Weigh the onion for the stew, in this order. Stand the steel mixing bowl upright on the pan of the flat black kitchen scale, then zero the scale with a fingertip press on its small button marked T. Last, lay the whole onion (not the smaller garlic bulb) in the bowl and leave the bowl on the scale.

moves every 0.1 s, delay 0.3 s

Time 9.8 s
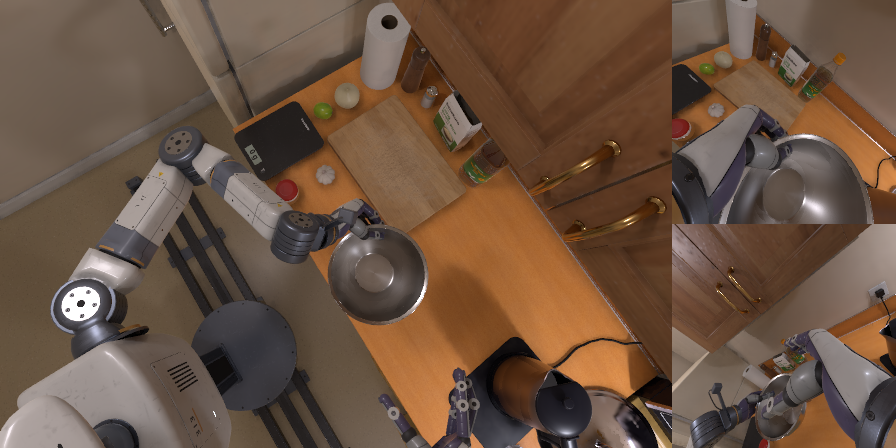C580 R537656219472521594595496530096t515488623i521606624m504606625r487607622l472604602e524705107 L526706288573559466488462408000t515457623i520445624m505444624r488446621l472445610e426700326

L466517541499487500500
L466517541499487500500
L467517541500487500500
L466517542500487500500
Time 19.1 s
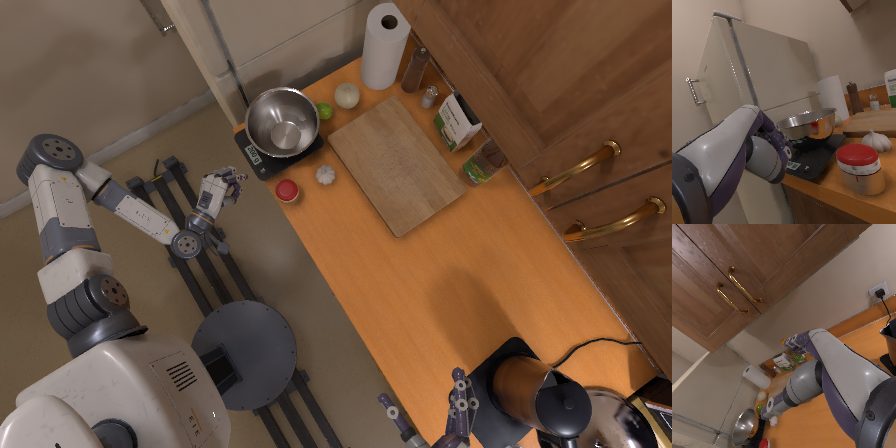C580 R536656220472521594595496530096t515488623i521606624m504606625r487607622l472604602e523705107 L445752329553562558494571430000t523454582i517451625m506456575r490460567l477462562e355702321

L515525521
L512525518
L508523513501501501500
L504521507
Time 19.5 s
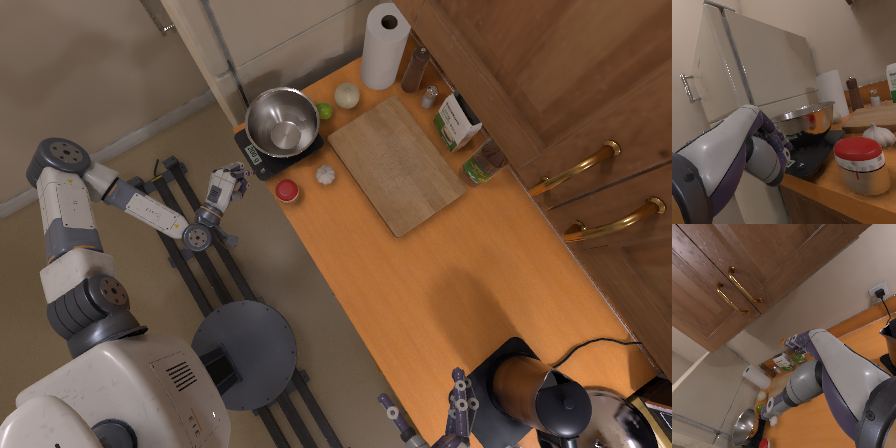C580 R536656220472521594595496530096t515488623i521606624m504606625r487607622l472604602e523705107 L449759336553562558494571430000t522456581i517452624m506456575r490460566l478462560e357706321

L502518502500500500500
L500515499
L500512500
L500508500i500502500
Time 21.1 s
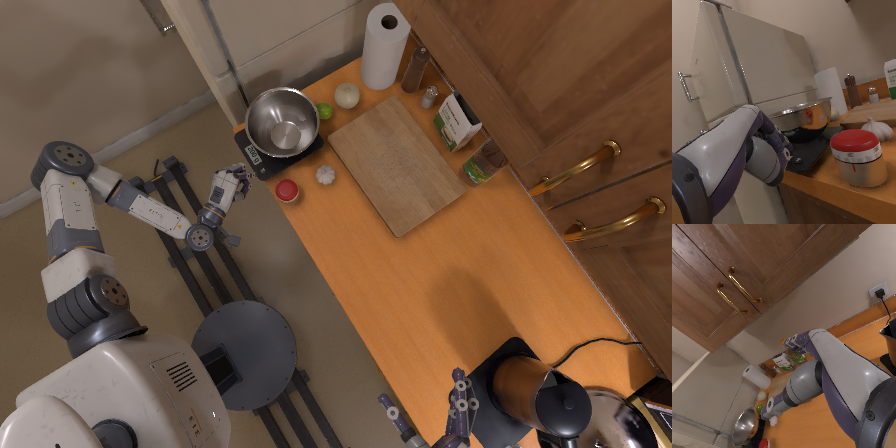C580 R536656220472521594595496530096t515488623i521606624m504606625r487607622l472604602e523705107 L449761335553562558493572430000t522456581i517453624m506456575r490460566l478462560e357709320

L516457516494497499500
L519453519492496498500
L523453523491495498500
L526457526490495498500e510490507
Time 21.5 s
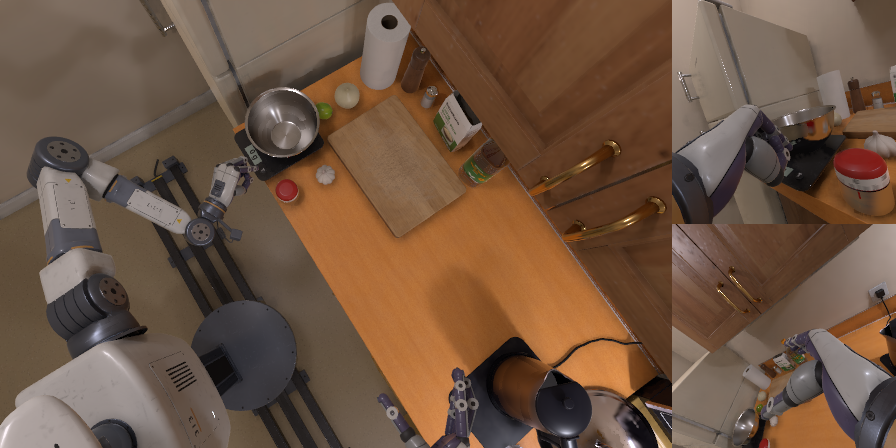C580 R536656220472521594595496530096t515488623i521606624m504606625r487607622l472604602e523705107 L452753338553563557495569428000t522456581i517453624m506456575r490460566l478462560e357705321

L531465531489494497500e516501508
L535473536487494497500
L538484538485493497500
L539492540485492497500
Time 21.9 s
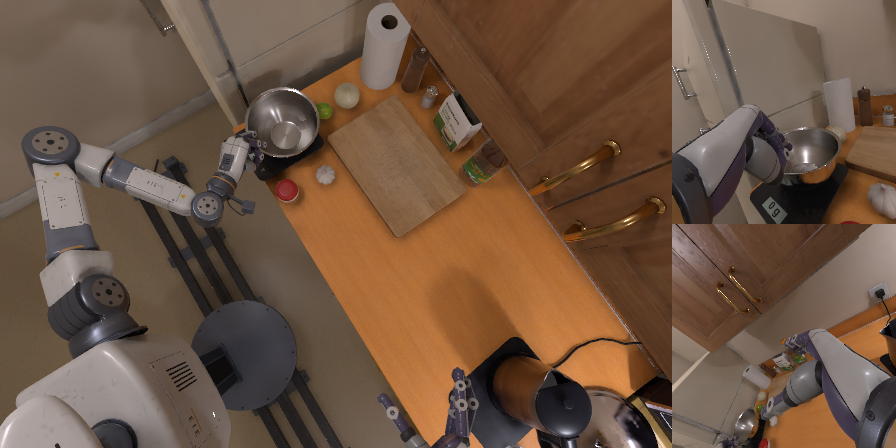C580 R536656220472521594595496530096t515488623i521606624m504606625r487607622l472604602e523705107 L462735348551569551503558419000t522456581i517453624m506456575r490460566l478462560e359699324

L540497541485492496500
L540500541485492496500
L540504541484492497500e552515503
L540507541485492497500e555509501
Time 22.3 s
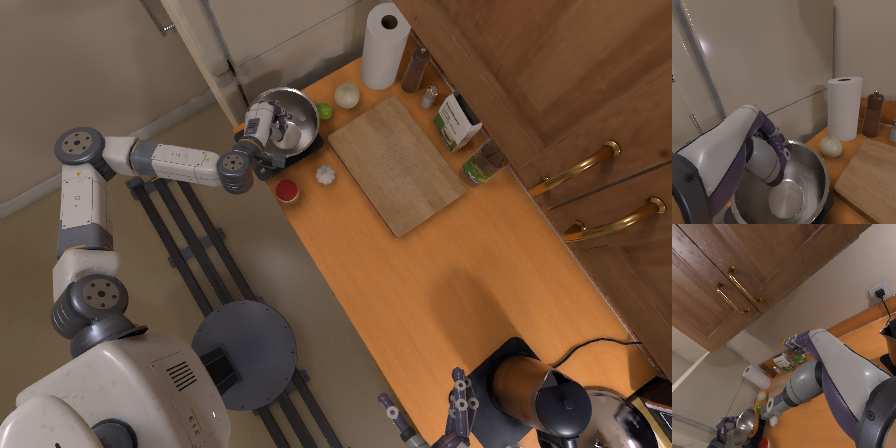C580 R536656220472521594595496530096t515488623i521606624m504606625r487607622l472604602e523705107 L477729364550576541514540409000t522456581i517453624m506456575r490460566l478462560e372706327

L539514540485492497500
L536522538486492497500
L532531534488493497500
L527536529490494498500
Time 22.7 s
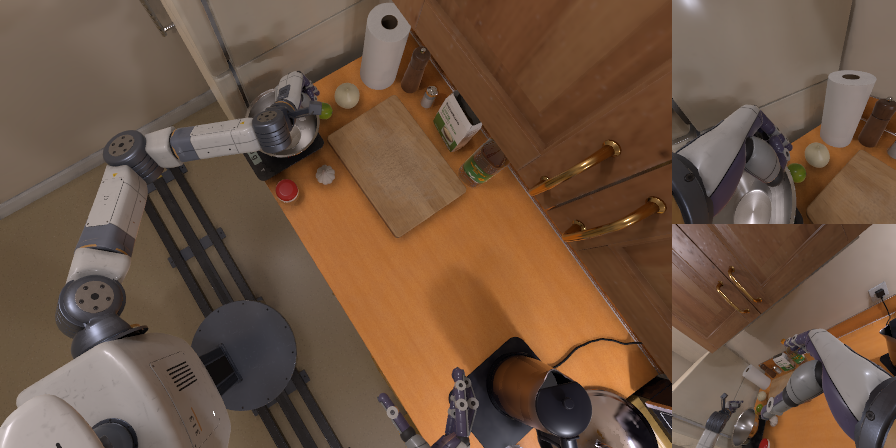C580 R536656220472521594595496530096t515488623i521606624m504606625r487607622l472604602e524705107 L494730380550582529526518405000t522456581i517453624m506456575r490460566l478462560e393713328

L521536524492495499500
L516531519494496499500
L509520511
hold
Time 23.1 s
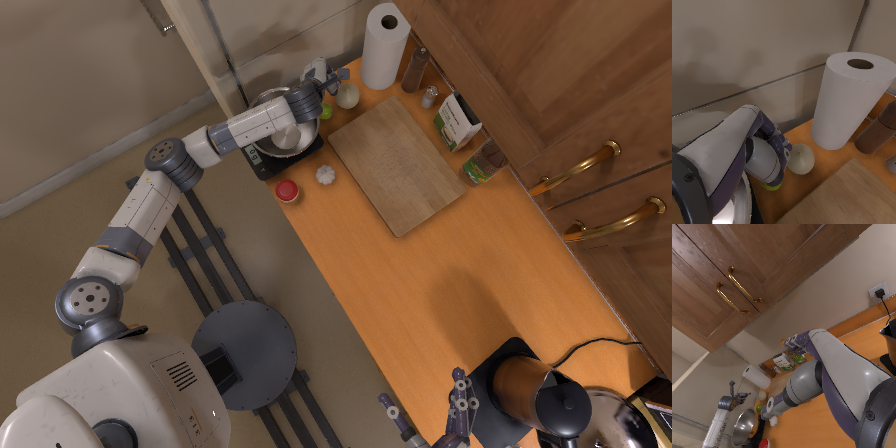C580 R536656220472521594595496530096t515488623i521606624m504606625r487607622l472604602e524705107 L507742394551584518534499406000t522456581i517453624m506456575r490460566l478462560e414715325

hold
L498502500500499500500
hold
Lt499499501i499496501
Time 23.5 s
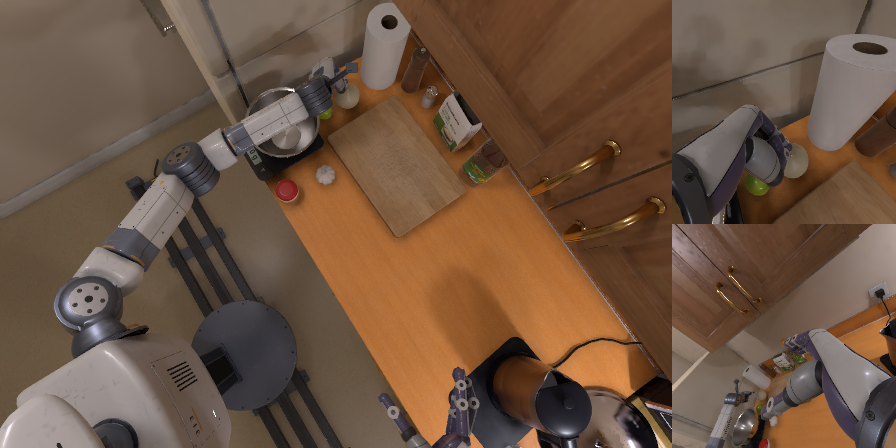C580 R536656220472521594595496530096t515488623i521606624m504606625r487607622l472604602e524705107 L511748397552584516536495407000t522456581i517453624m506456575r490460566l478462560e424714322

Lt499501516i498482504m500499511r500501505l500500501
Lt497518537i500462504m499488532r499498526l501502514
Lt495546541i502454502m498459547r498471551l498490538
L500500500t495550526i504461498m498446538r498443548l494457546
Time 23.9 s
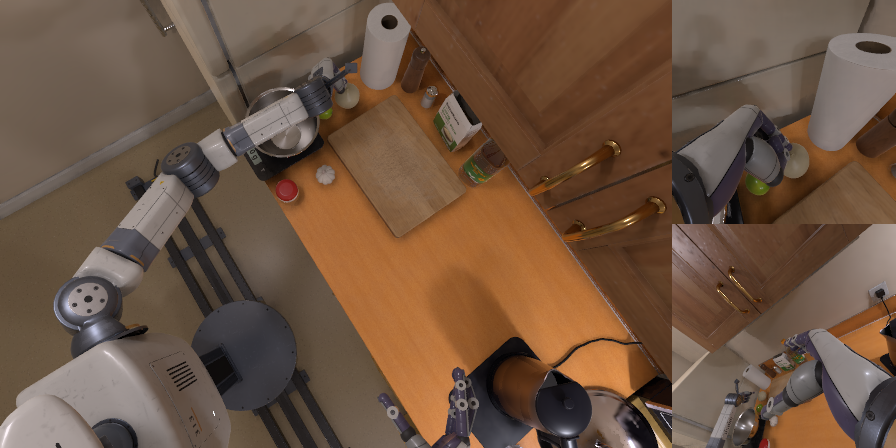C580 R536656220472521594595496530096t515488623i521606624m504606625r487607622l472604602e523705107 L510749397552584516537495407000t521456582i517452624m506456575r490460566l478462560e424714322

Lt497537506i502474496m499457517r499443527l493434526
Lt499517497i503485496m500477501r499460504l494446503
Lt500508498i502493498m500487499l500476494
Lr500492499l501492496
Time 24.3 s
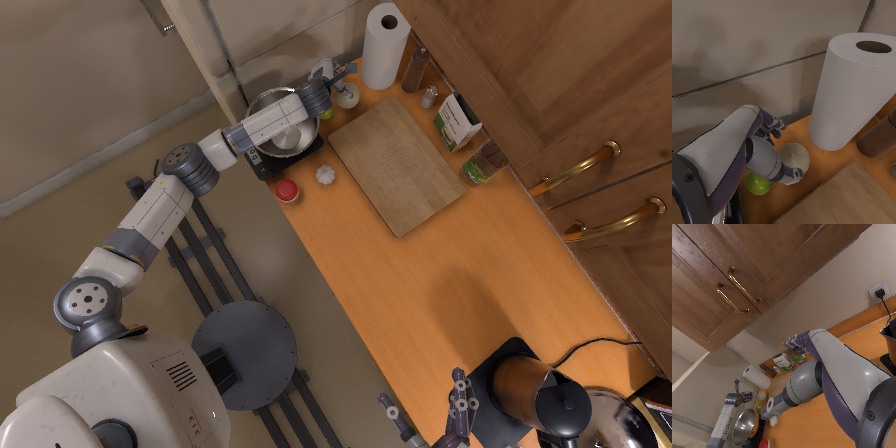C580 R536656220472521594595496530096t515488623i521606624m504606625r487607622l472604602e523705107 L510749397552584516537495407078t516501626i519405627m504412626r488421622l474437608e424714322

Lm500496500
Lt500497501i500502501m500502500r500502500l501500500
L502511501t500491503m500502500l500502501
L505526502t500499500i500501500m500501500r500500499l500501500
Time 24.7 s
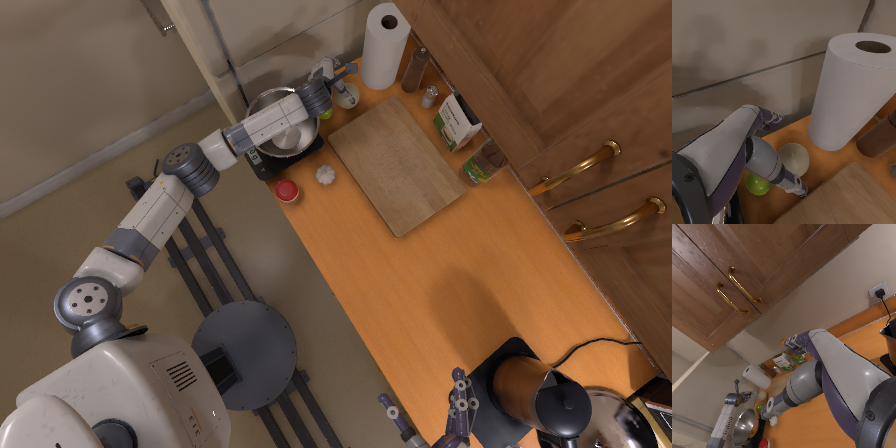C580 R536656220472521594595496530096t515488623i521606624m504606625r487607622l472604602e523705107 L510749397552584516537495407096t515513623i521394624m504394626r488394622l472397603e424714322

L508537502t499500500i500502501m500502500r500501500l499500500
L509540502l500500501
L508535502r500501500l500502501
L506528501t500499500l500501500
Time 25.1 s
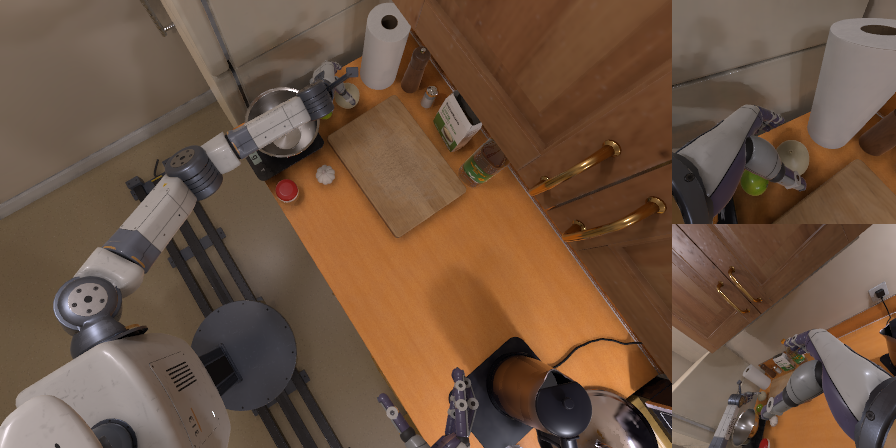C580 R536656220472521594595496530096t515488623i521606624m504606625r487607622l472604602e523705107 L512755398552584516537495407096t515508624i521396625m504396626r488396621l472398603e426715321

L503517501
hold
hold
L500500500t500498501i500501500m500502500r500503500l500502501
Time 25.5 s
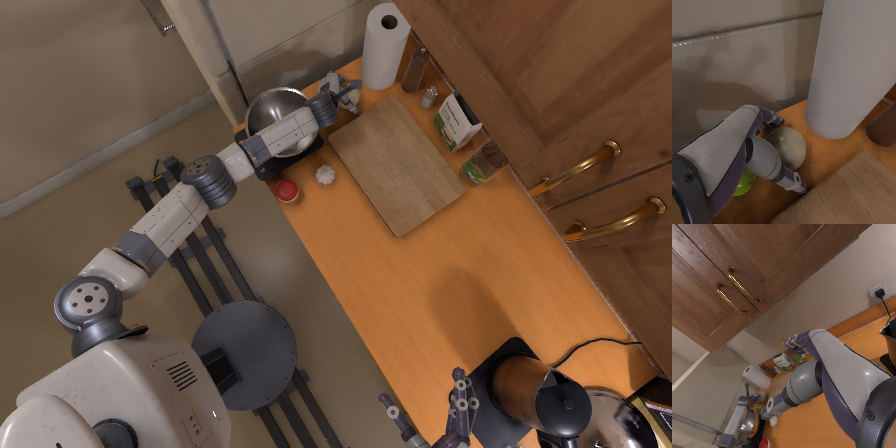C580 R536656220472521594595496530096t515488623i521606624m504606625r487607622l472604602e524705107 L515769399552584516537495407096t515509624i521398625m504397625r488397622l473401605e434717316

Lt500493501i500505500m500504500r500505500l500506503
Lm500504500r500505500
Lt500496500i500504500m500505500r500505500l500504502
Lt500498500i500504500m500505500r500505500l500504501
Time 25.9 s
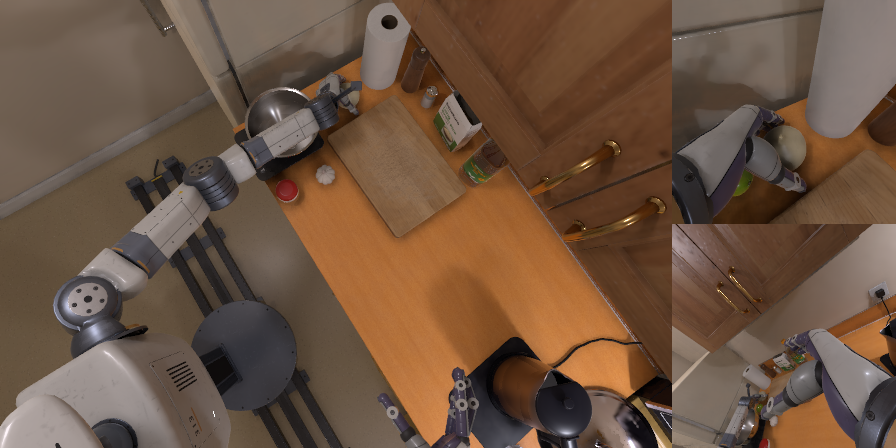C580 R536656220472521594595496530096t515488623i521606624m504606625r487607622l472604602e524705107 L515770399552584516537495407094t515508624i521399626m504398625r488398621l473403606e435717316

Lt500497500i500505500m500505500r500505500l500505501
Li500504500m500505500r500505500l500504500
Lt500497500i500504500m500505500r500505500l499501499
Lt500498500i500504500m500505500r500505500l499499499
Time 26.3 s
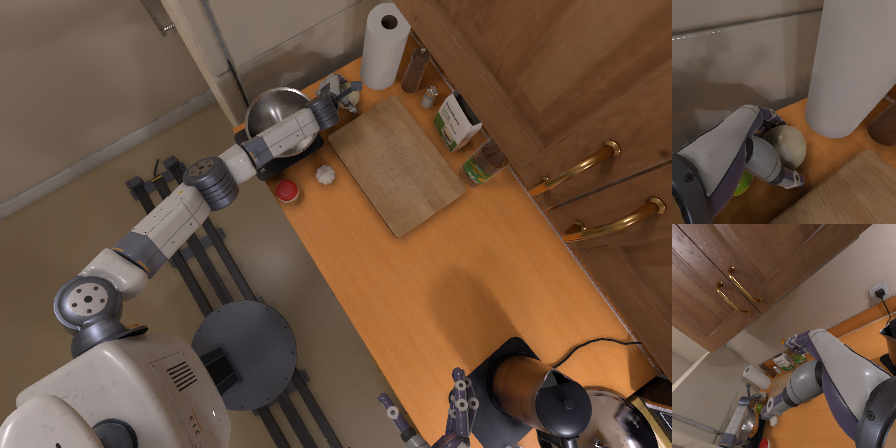C580 R536656220472521594595496530096t515488623i521606624m504606625r487607622l472604602e523705107 L515770399552584516537495407081t515501625i521405626m504405625r488405621l473412609e435717315

Lt500498500i500504500m500505500r500505500l499497498
Lt500498500i500499500m500505500r500505500l499497498
Lt500498500m500505500r500505500l499496498
Lt500498500m500499500r500505500l499492498
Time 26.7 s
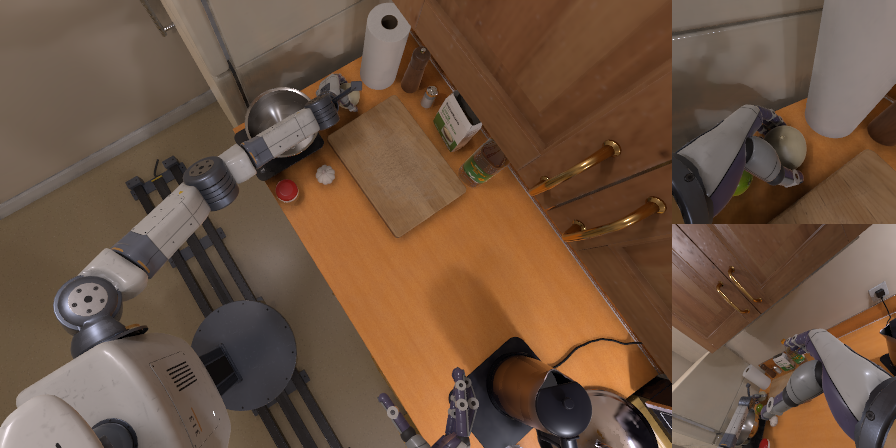C580 R536656220472521594595496530096t515488623i521606624m504606625r487607622l472604602e523705107 L515770399552584516537495407072t515498625i521410625m504411625r488411621l473418611e435717315

Lm500499500r500505500
Lt500497500i500503500m500502500r500499500
Lt500490500i500507500m500505499r500498500
Lt501483499i500510500m500507499
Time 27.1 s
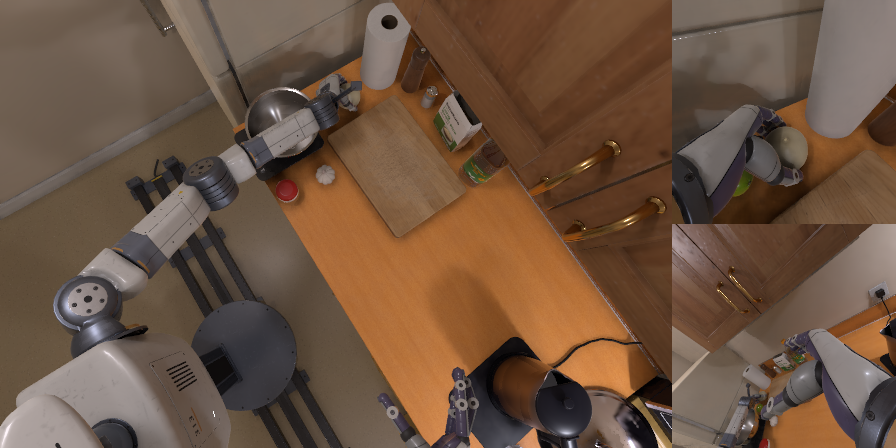C580 R536656220472521594595496530096t515488623i521606624m504606625r487607622l472604602e523705107 L515770399552584516537495407070t515496625i521409626m504412626r488418621l473414610e435717315

L501488500
L501472500500501501500t500482499i499510500m500509499r500502500e491492509
L498457499t500482499r500503500e483489514
L492449495500502502500
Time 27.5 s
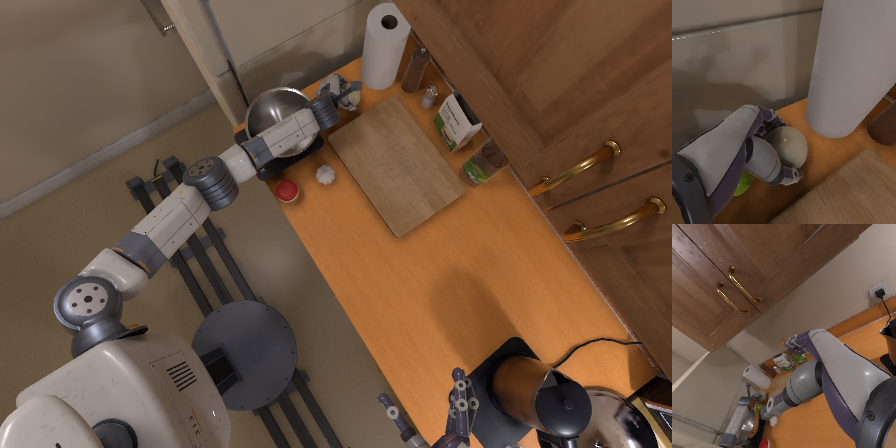C580 R536656220472521594595496530096t515488623i521606624m504606625r487607622l472604602e524705107 L515770399552584516537495407066t515493625i521412625m504413625r488417621l472410609e435717315

L488445492500503503500i500510500
L484446490501504504500
L478452485501506506500
L471459480500508508500
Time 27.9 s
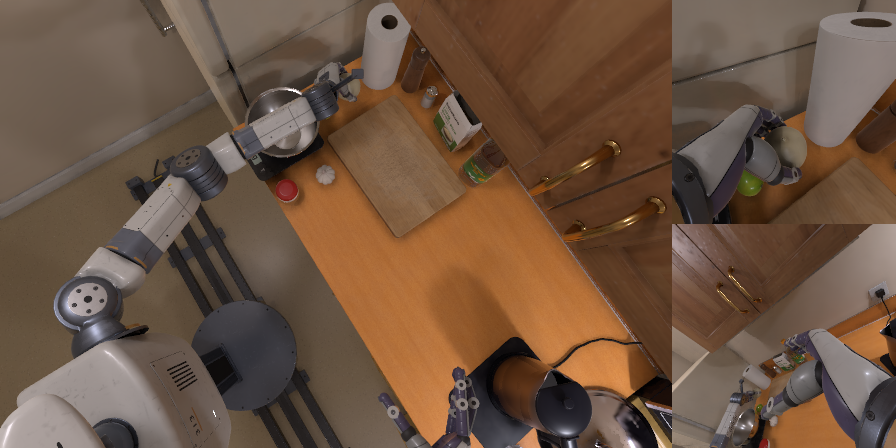C580 R536656220472521594595496530096t515488623i521606624m504606625r487607622l472604602e524705107 L513752397550585516535496407065t515493625i521412625m503413625r488419621l472410609e429714320

L464470476500510510500e458491514
L458481473501512511500
L455492470501512512500
L455498469500512513500
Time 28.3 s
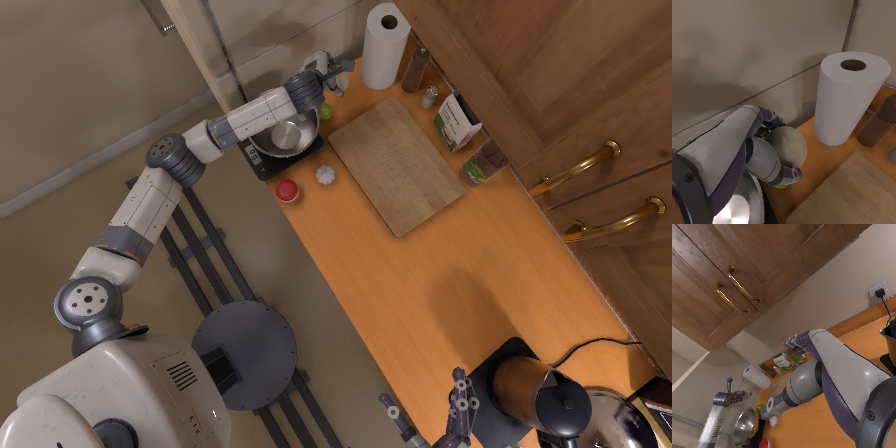C580 R537656220472521594595496530096t515488623i521606624m504606625r487607622l472604602e524705107 L503733390543589513527500404065t515493625i521413625m503413625r488419621l472410609e417711326

L456504470500512513500
L458509472500512512500
L464514475500510510500
L470517480500508508500e467490498
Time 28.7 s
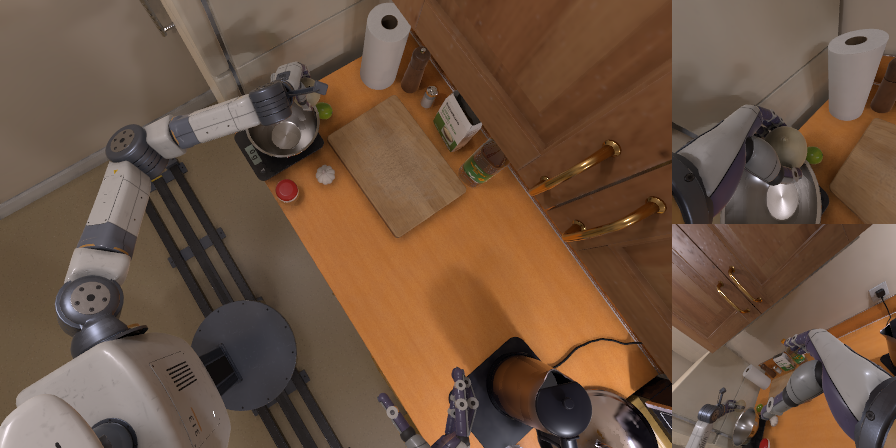C580 R536656220472521594595496530096t515488623i521606624m504606625r487607622l472604602e524705107 L484731378529595508511505401065t515493625i521413625m503413625r488419621l472410609e397709330

L481514487500505505500e480491499
hold
hold
hold
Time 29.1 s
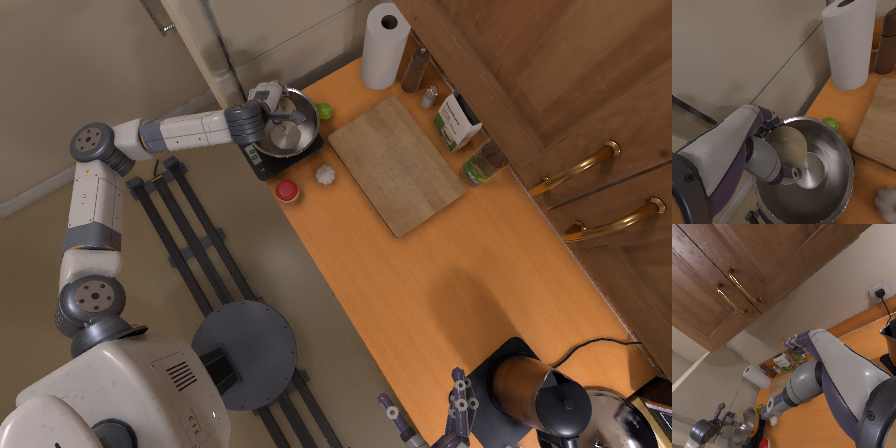C580 R536656220472521594595496530096t515488623i521606624m504606625r487607622l472604602e523705107 L470737368517598506497507400065t515493625i521413625m504413625r488419621l472410609e380705329

hold
L501514500
L502529501
L503540501499500500500
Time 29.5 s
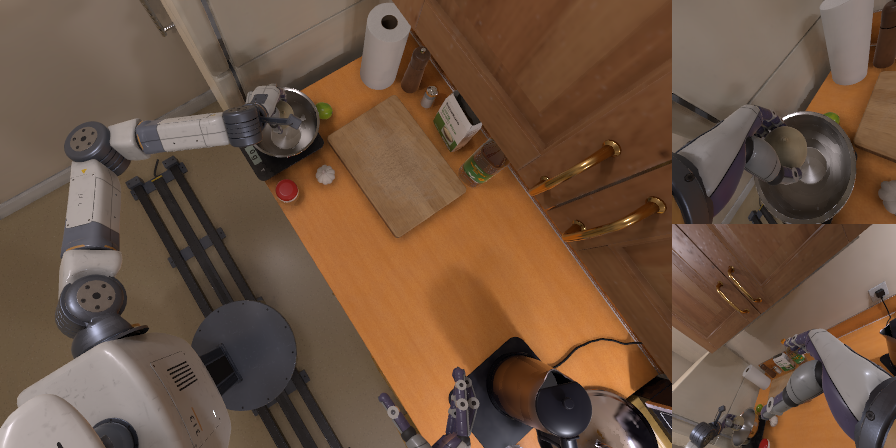C580 R536656220472521594595496530096t515488623i521606624m504606625r487607622l472604602e524705107 L469738368516598506496506400065t515493625i521413625m504413625r488419621l472410609e378704329

L504542501
L503539501
L502532501
L502523500
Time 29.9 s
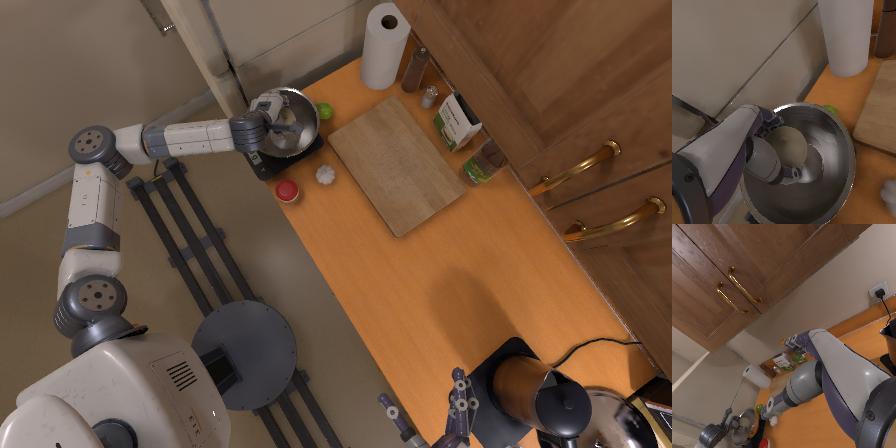C580 R536656220472521594595496530096t515488623i521606624m504606625r487607622l472604602e524705107 L470750368517599505496506400065t515493625i521413625m504413625r488419621l472410609e378707328

L502516500
L501509500
hold
hold
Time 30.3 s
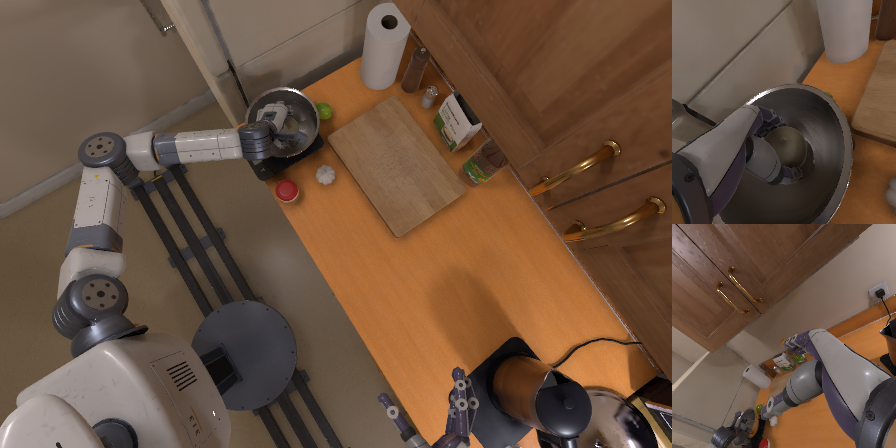C580 R536656220472521594595496530096t515488623i521606624m504606625r487607622l472604602e524705107 L471762368517599505496505400065t515493625i521413625m504413625r488419621l472410609e380713327

hold
hold
L500500500
hold
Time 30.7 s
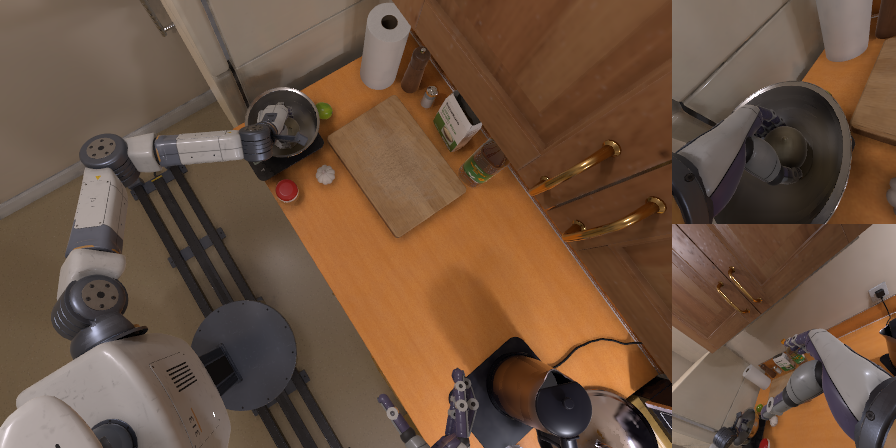C580 R536656219472521594595496530096t515488623i521606624m504606625r487607622l472604602e524705107 L472763368517598505496506400065t515493625i521413625m504413625r488419621l472410609e380713327

hold
hold
L500500500
hold
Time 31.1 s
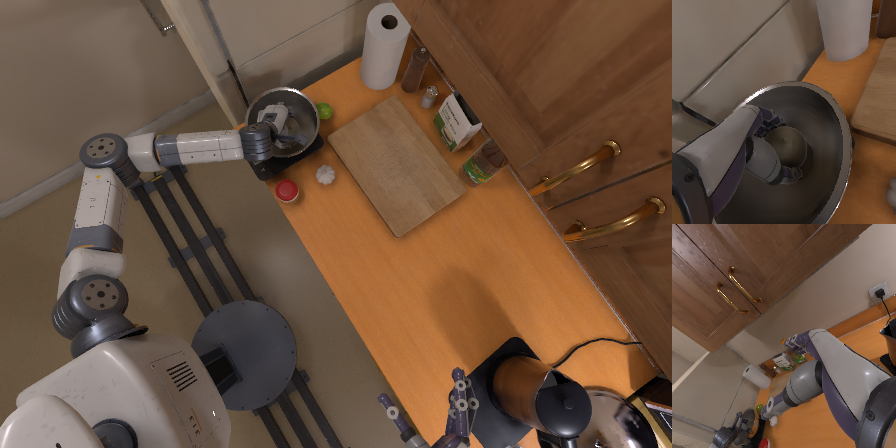C580 R536656220472521594595496530096t515488623i521606624m504606625r487607622l472604602e524705107 L472763368517598505496506400065t515493625i521413625m504413625r488419621l472410609e380713327

hold
hold
Lt501487500i499507500m501507500
Lt500496500i500502500m500502500
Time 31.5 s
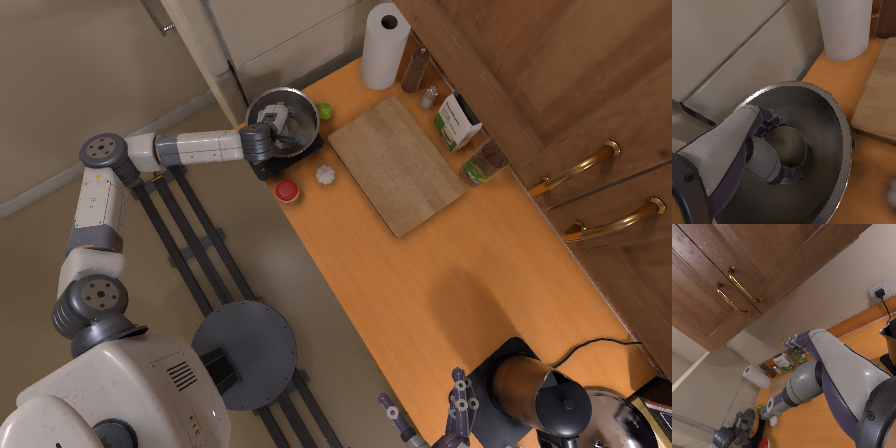C580 R536656220472521594595496530096t515488623i521606624m504606625r487607622l472604602e524705107 L472763368517598505496506400065t515493625i521413625m504413625r488419621l472410609e380713327

Lt500501500i500499500m500499500r500499500l500499500
Lt500503500i500496500m500496500r500496500l500497499
Lt500505500i500495500m500494500r500493500l500495498
Lt500506500i500494500m500493500r500487500
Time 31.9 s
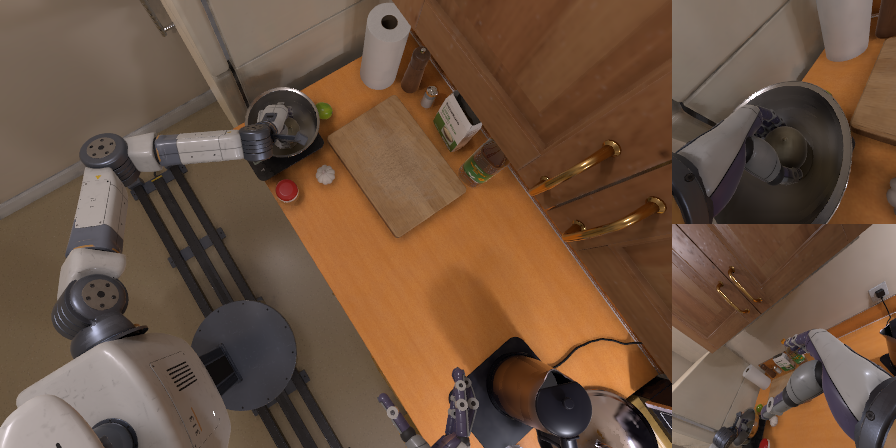C580 R536656220472521594595496530096t515488623i521606624m504606625r487607622l472604602e524705107 L472763368517598505496506400067t515494625i521412625m504413626r488419621l472410609e380713327

Lt500504500i500497500m500496500
hold
L500497500
L498484499m500501500l500498499
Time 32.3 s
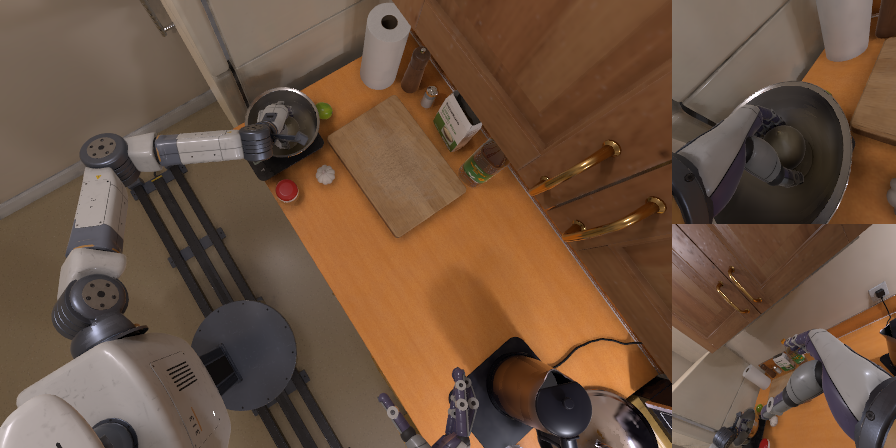C580 R536656220472521594595496530096t515488623i521606624m504606625r487607622l472604602e524705107 L472763368517598505496506400079t515500625i521406626m504406626r488409622l473407608e380713327

L496469499
L493457498501500499500
L489451497502500496500
L482452496503500491500
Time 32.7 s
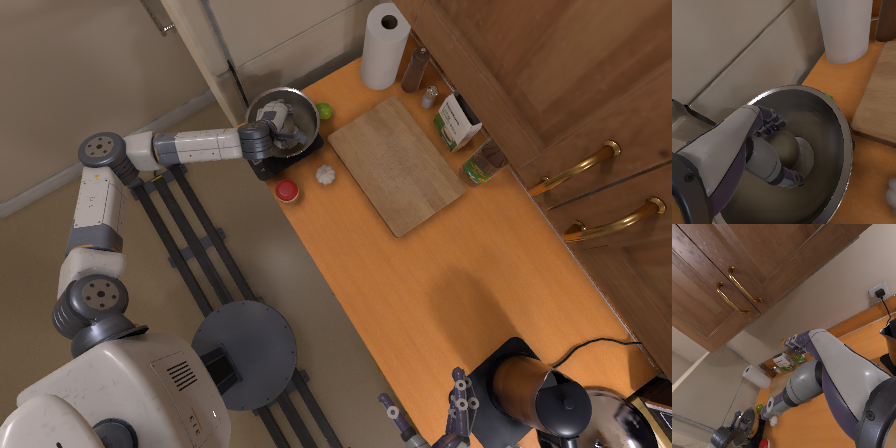C580 R536656220472521594595496530096t515488623i521606624m504606625r487607622l472604602e524705107 L471759368517598505496506400080t515501625i521406626m504405626r488405621l473407608e379713327

L475458495504499486500
L471467495505499483500
L471473495505500482500
L473478495505501482500
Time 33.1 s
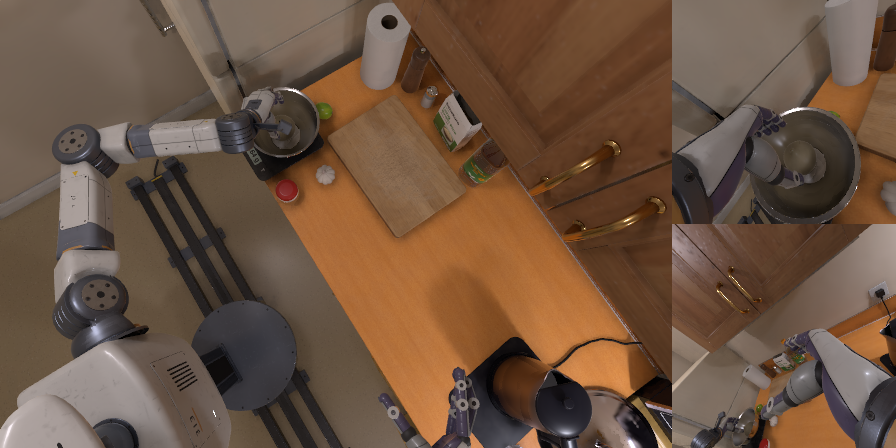C580 R537656220472521594595496530096t515488623i521606624m504606625r487607622l472604602e524705107 L466740367525596509497510401080t515501625i521406626m504406626r488405621l473407608e372704328

L474481494505501482500e465435477
L474483494505500482500e472445475
L473483494505500482500e474458473
L472484495505500482500
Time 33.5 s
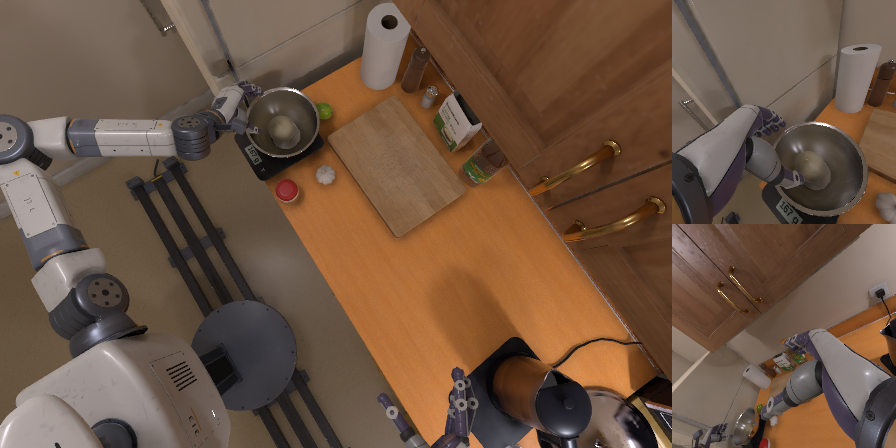C580 R536656220472521594595496530096t515488623i521606624m504606625r487607622l472604602e524705107 L455729365549586516501518402080t515501625i521406626m504406626r488405621l473407608e352681322

L475486496504500484500
L485491497502500489500
hold
hold
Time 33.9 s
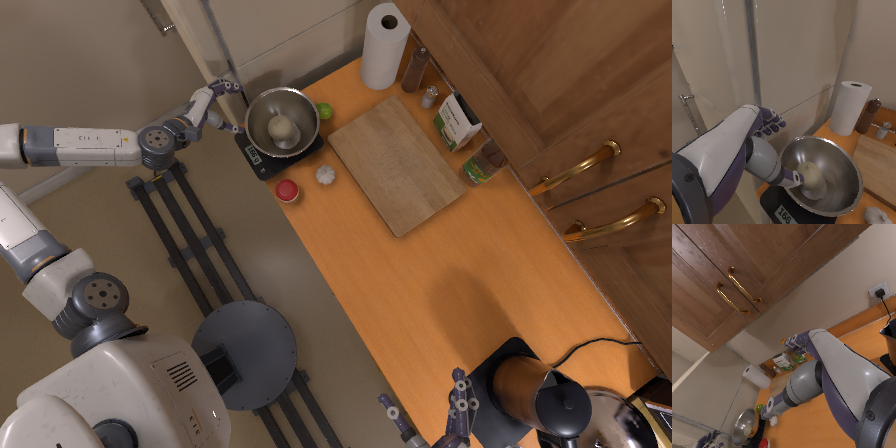C580 R536656219472521594595496530096t515488623i521606624m504606625r487607622l472604602e524705107 L445721363568569522506525403080t515501625i521406626m504406626r488405621l473407608e341663311

hold
hold
hold
hold
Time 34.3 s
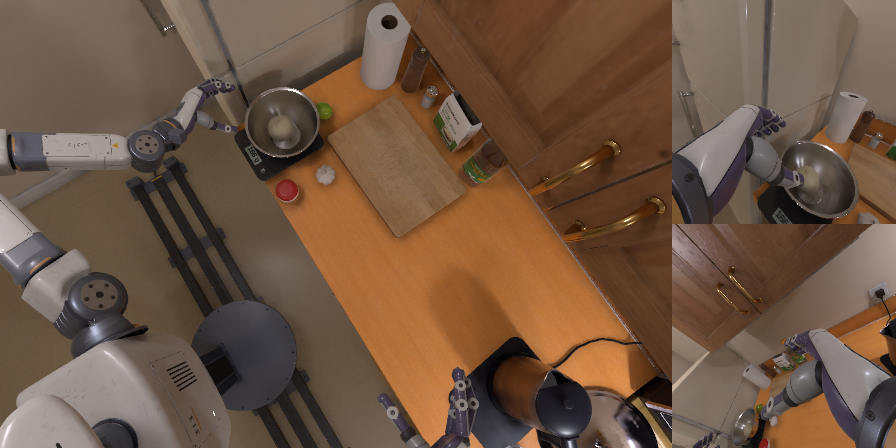C580 R536656220472521594595496530096t515488623i521606624m504606625r487607622l472604602e524705107 L443719362573564523507526404080t515501625i521406626m504406626r488405621l473407608e338661307

hold
hold
hold
hold
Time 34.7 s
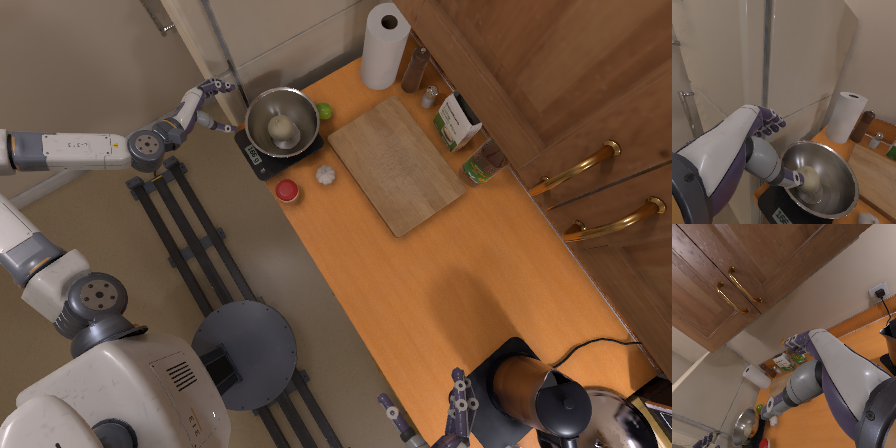C580 R536656220472521594595496530096t515488623i521606624m504606625r487607622l472604602e524705107 L442719362573564523508526404080t515501625i521406626m504406626r488405621l473407608e338661307

hold
hold
hold
hold
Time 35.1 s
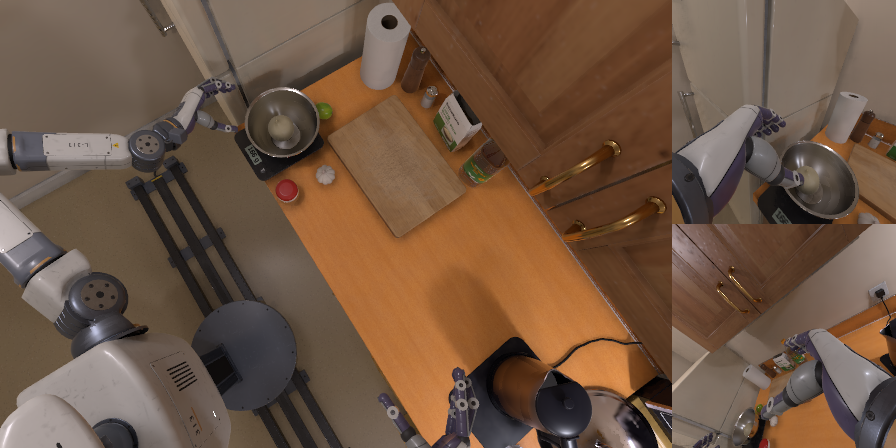C580 R536656220472521594595496530096t515488623i521606624m504606625r487607622l472604602e524705107 L443719362573564523508526404080t515501625i521406626m504406626r488405621l473407608e338661307

hold
hold
hold
hold
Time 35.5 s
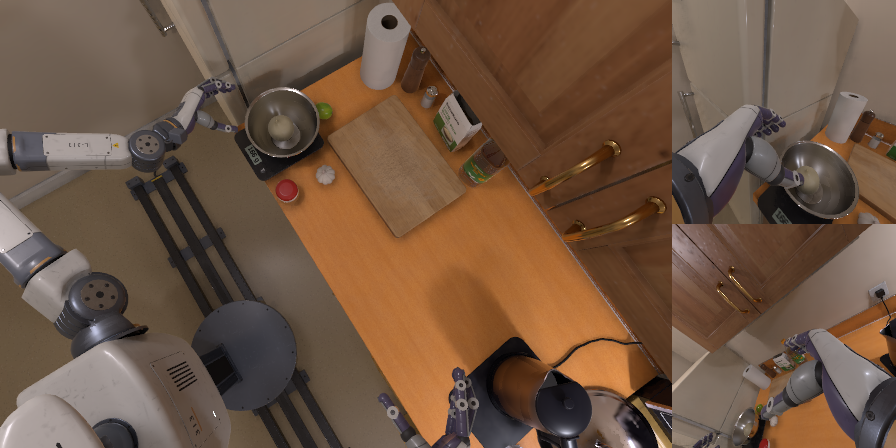C580 R536656220472521594595496530096t515488623i521606624m504606625r487607622l472604602e524705107 L443719362573565523508526404080t515501625i521406626m504406626r488405621l473407608e338661307

done
